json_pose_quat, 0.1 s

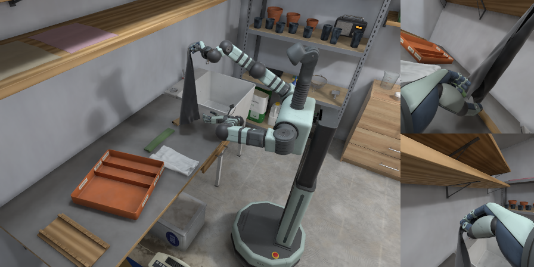R 674 -87 1439, 88 -10 -47, 10 -92 38, 0, tips 14 45 100, 18 49 106, 3 43 104, -10 40 103. L 557 -95 1038, 84 -53 -12, -53 -85 2, 44, tips 12 -11 105, 18 -68 105, 4 -68 106, -11 -68 102. Base. Camera 78 1286 2039, 28 -73 -62, -93 -38 3
{"right": {"position": [0.674, -0.087, 1.439], "rotation": [0.140, 0.844, 0.140, 0.498], "gripper": 0.000, "thumb": [0.014, 0.045, 0.100], "index": [0.018, 0.049, 0.106], "middle": [0.003, 0.043, 0.104], "ring": [-0.010, 0.040, 0.103]}, "left": {"position": [0.557, -0.095, 1.038], "rotation": [0.190, 0.721, -0.203, 0.635], "gripper": 0.044, "thumb": [0.012, -0.011, 0.105], "index": [0.018, -0.068, 0.105], "middle": [0.004, -0.068, 0.106], "ring": [-0.011, -0.068, 0.102]}, "base": [0.000, 0.000, 0.000]}

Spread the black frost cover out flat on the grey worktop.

{"right": {"position": [0.673, -0.087, 1.439], "thumb": [0.017, 0.066, 0.085], "index": [0.017, 0.026, 0.095], "middle": [0.004, 0.036, 0.100]}, "left": {"position": [0.566, -0.076, 1.024], "rotation": [0.147, 0.754, -0.166, 0.619]}}
